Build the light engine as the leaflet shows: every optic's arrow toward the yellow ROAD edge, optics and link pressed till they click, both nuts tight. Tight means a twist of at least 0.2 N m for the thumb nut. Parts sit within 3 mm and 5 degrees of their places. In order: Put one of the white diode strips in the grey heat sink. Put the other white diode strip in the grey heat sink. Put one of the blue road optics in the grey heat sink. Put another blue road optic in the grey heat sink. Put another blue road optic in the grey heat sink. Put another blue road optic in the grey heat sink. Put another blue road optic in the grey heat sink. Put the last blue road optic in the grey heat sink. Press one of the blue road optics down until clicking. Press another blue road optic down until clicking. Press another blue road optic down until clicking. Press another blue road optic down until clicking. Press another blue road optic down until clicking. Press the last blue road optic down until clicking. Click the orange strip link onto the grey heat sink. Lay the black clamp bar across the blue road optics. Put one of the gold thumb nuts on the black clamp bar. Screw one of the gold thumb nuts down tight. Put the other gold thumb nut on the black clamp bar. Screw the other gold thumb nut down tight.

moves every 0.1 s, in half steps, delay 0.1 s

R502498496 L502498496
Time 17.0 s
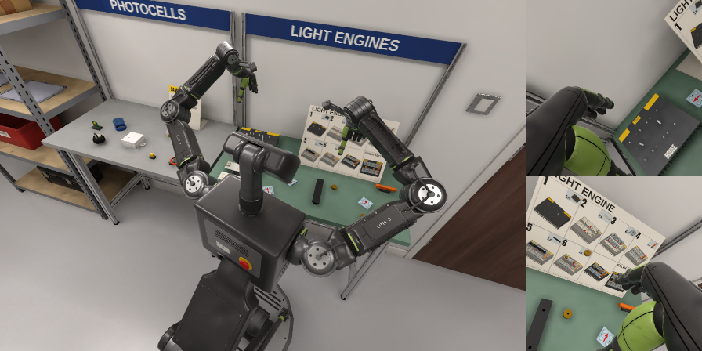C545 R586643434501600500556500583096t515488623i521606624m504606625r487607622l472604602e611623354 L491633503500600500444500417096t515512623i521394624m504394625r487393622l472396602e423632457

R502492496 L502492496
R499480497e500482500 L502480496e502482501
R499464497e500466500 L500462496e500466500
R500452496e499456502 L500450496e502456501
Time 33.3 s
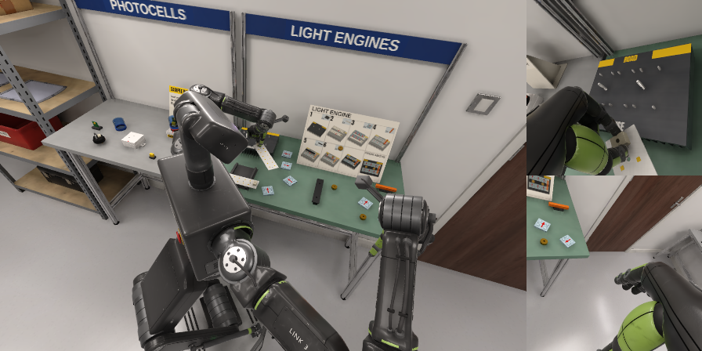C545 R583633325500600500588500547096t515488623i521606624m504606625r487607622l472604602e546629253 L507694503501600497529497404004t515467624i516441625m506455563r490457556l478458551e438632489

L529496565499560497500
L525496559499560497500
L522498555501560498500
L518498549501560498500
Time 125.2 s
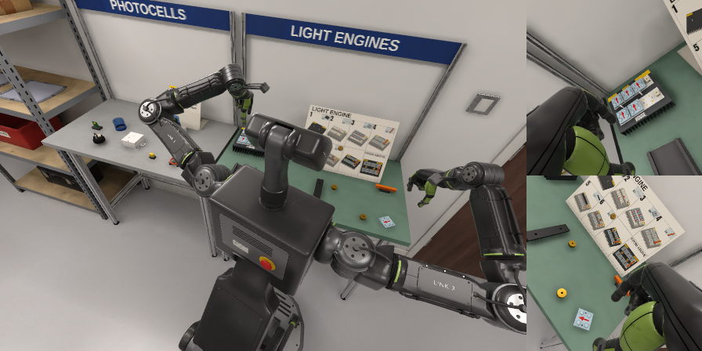C545 R635657384500600500477500597037t515510625i515580625m506544574r490540565l479539559e634637293 L491637467500600500476500403036t515488624i515418625m506457574r490460566l478461559e415620435

R509560524501440498500
R510560522501440498500e513502545
R510560522500440500500e515504552
R510558522500440500500e515506563
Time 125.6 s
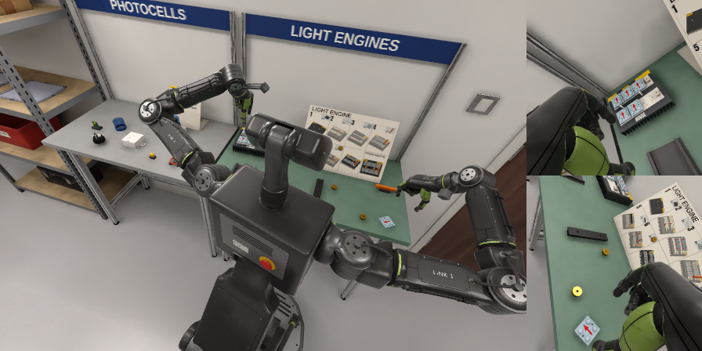C545 R637669388500600500441500581041t515509625i515585625m506544574r490540566l478539560e636638300 L491637467500600500476500403036t515488624i515418625m506457574r490460566l478461559e415620435

R509560524501440498500
R509560524501440498500
R508560521500440500500
R508558521501440498500
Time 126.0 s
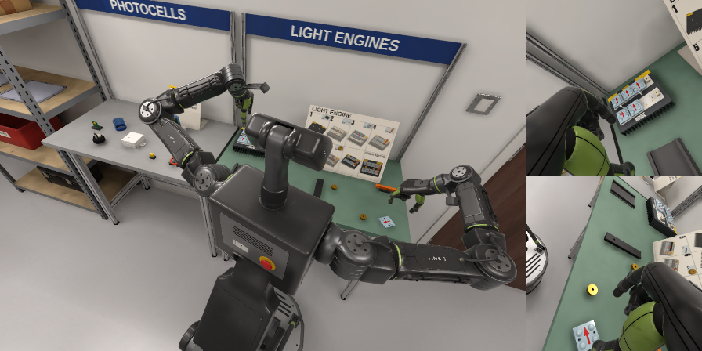C545 R639683394500600500411500546041t515509625i515585625m506544574r490540566l478539560e639640315 L491637467500600500476500403036t515488624i515418625m506457574r490460566l478461559e415620435

R510558522501440498500
R510558522501440498500
R508558523501442498500e488516590
R507552520501448498500
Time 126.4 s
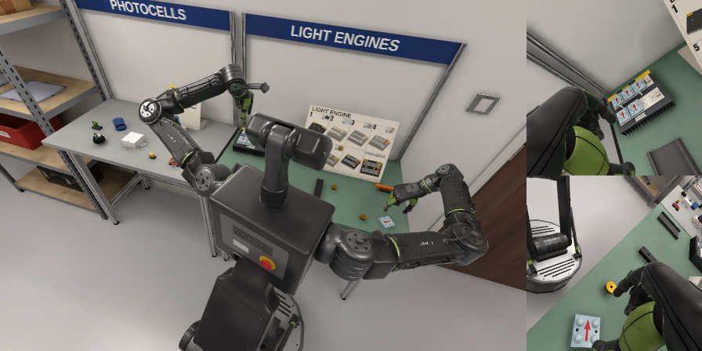C545 R642698400500600500400500497041t515509625i515585625m506544574r490540566l478539560e638646337 L491637467500600500476500403036t515488624i515418625m506457574r490460566l478461559e414620435

R506542516501456498500
R503524508500474500500
R502506501
R500498496501498498500
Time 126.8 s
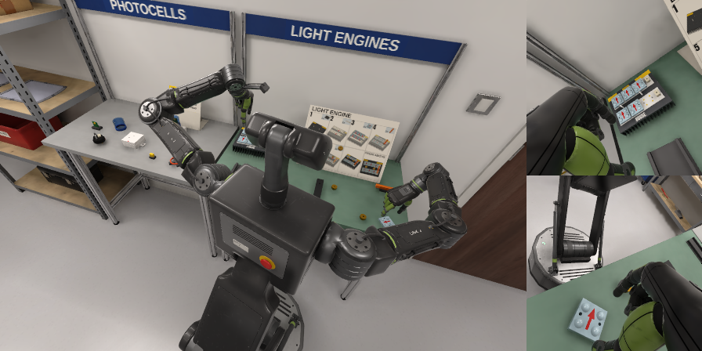C545 R643704402499600500403499477041t515509625i515585625m506544574r490540566l478539560e635648347 L491637467500600500476500403036t515488624i515418625m506457574r490460566l478461559e414620435

hold
hold
hold
hold
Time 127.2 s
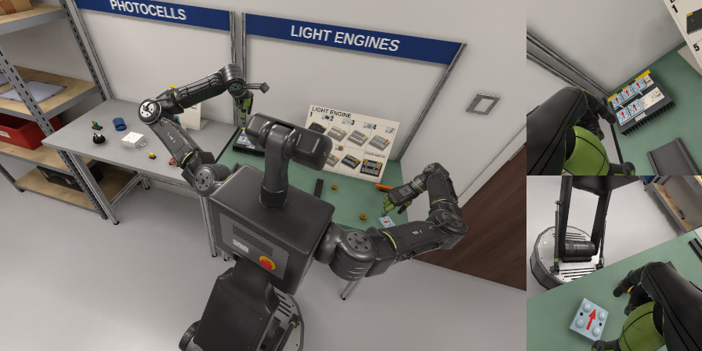C545 R643704402500600500403500476041t515509625i515585625m506544574r490540566l478539560e635648346 L491637467500600500476500403036t515488624i515418625m506457574r490460566l478461559e414620435

hold
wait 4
R501498498
hold
hold
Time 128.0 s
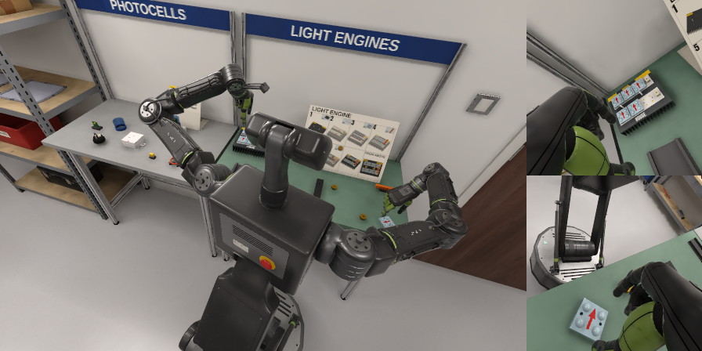C545 R643704402500600500403500476041t515509625i515585625m506544574r490540566l478539560e635648346 L491637467500600500476500403036t515488624i515418625m506457574r490460566l478461559e414620435

R499498497
hold
R499502497
R498512499499498502500
R498522499499496502500
R496528500499494502500
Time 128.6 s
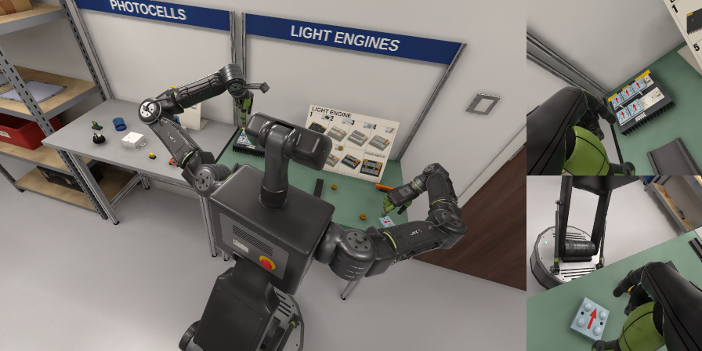C545 R643706402499600500403499475041t515509625i515585625m506544574r490540566l478539560e635650347 L491637467500600500476500403036t515488624i515418625m506457574r490460566l478461559e414620435

R496528500
R498532499500498500500
R499536497
R499530497
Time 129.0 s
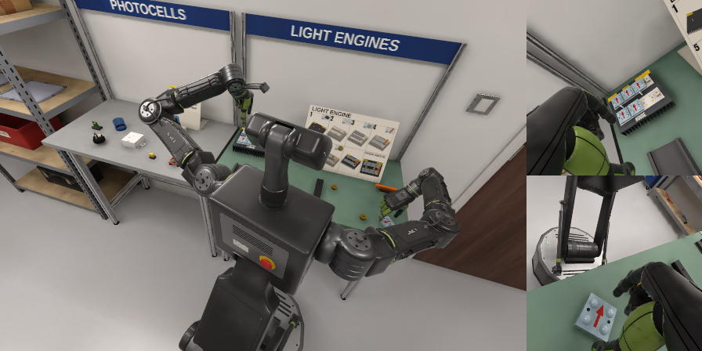C545 R643713403499600499404498473041t515509625i515585625m506544574r490540566l478539560e633653349 L491637467500600500476500403036t515488624i515418625m506457574r490460566l478461559e414620435

R499522497
hold
R499508497
Rt499500500
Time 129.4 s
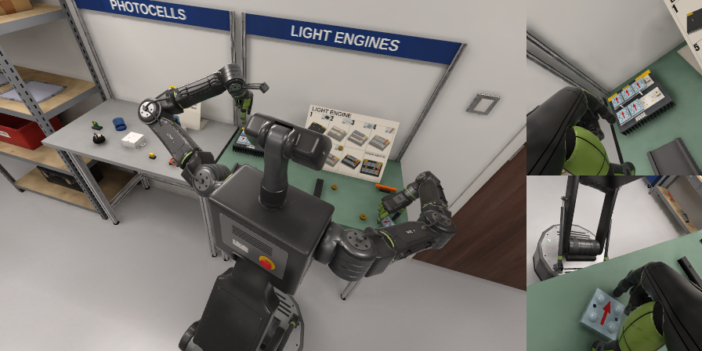C545 R642716403499600500404500473042t516508624i515585625m506544574r490540566l478539560e633654350 L490637467500600500476500403036t515488624i515418625m506457574r490460566l478461559e414620435

Rt498500500
Ri499500500
R502504496500500500500t498500500
R502500496501500498500t498505500i499494500
